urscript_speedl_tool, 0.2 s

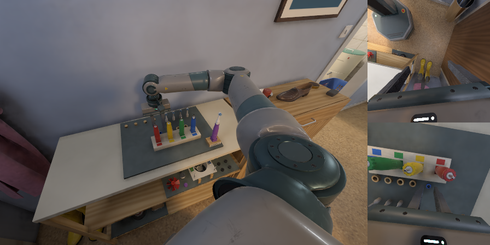R -130 546 517, 0 100 0, -94 0 -34, 34. L -633 346 -117, 0 100 0, -72 0 -70, 128. Base. Head -44 44. Camera 603, 0 70 72, 100 0 0

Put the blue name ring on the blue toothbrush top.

speedl(in_tool([0.002, -0.003, 0.075, 0.00, 0.00, 0.00]), a=5) # right
rq_move(187) # right
speedl(in_tool([0.000, 0.000, 0.000, 0.00, 0.00, 0.00]), a=5) # left
rq_move(0) # left
set_base([0.000, 0.000, 0.00])
set_head([0.00, 0.00])
